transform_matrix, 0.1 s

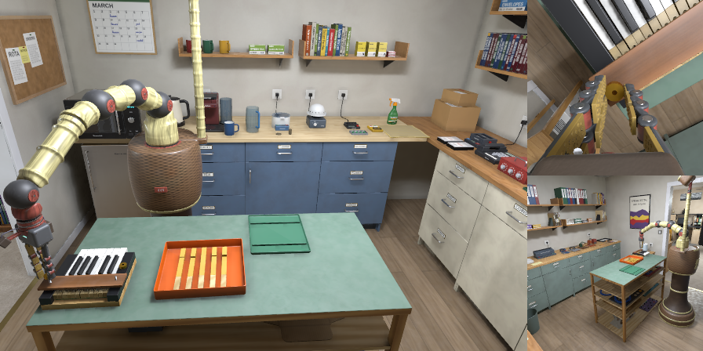R 811 -243 110, -1 1 -100, 54 84 0, 22. Base. Camera 1715 334 853, -90 10 -42, 10 99 2
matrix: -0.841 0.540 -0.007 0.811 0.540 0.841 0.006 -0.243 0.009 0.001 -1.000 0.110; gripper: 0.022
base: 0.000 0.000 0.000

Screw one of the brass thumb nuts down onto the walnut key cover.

matrix: -0.841 0.542 -0.008 0.812 0.542 0.841 0.005 -0.244 0.009 0.000 -1.000 0.109; gripper: 0.016
